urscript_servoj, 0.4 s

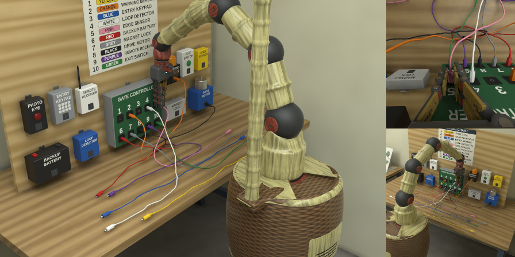R joints -2 25 25 73 1 52 -11, 718 24 938, 7 2 -100, -21 98 0, 12. Torso joints 163. Base. Camera -887 1088 1733, 71 -55 -43, -61 -79 0
servoj([-0.0271, 0.4342, 0.4343, 1.2808, 0.0202, 0.9115, -0.1955])
rq_move(232)
set_torso([0.163])
set_base([0.000, 0.000, 0.0000])

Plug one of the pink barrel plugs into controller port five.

servoj([-0.0272, 0.4317, 0.4354, 1.2837, 0.0188, 0.9114, -0.1947])
rq_move(210)
set_base([0.000, 0.000, -0.0001])
